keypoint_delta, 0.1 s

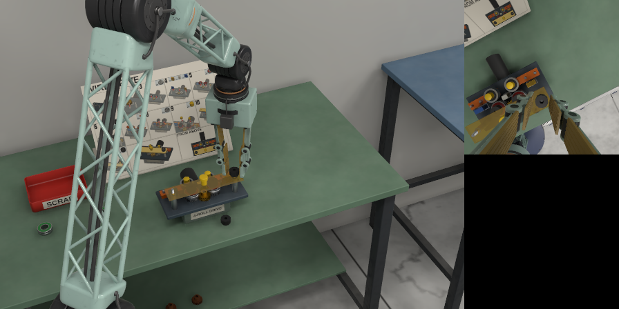R -36 1148 1426, 0 100 0, 97 0 -25, 36. Base. Camera 1298, -2 61 79, 100 4 0

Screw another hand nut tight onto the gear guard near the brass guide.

R500500500499500480501500520 B500500500
